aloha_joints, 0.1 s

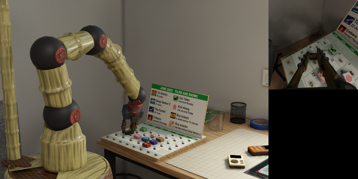R joints 0 -13 89 62 -112 -31 -105, 635 135 47, 43 47 -77, 74 -67 0, 29. Torso joints 118. Base. Camera -1053 -1011 785, 81 53 -26, 55 -84 -1
[-0.006, -0.233, 1.556, 1.085, -1.952, -0.533, -1.836, 0.22, 0.118, 0.000, 0.000, 0.000]

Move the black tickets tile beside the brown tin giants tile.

[-0.006, -0.245, 1.535, 1.107, -1.969, -0.537, -1.817, 0.15, 0.118, 0.000, 0.000, 0.000]
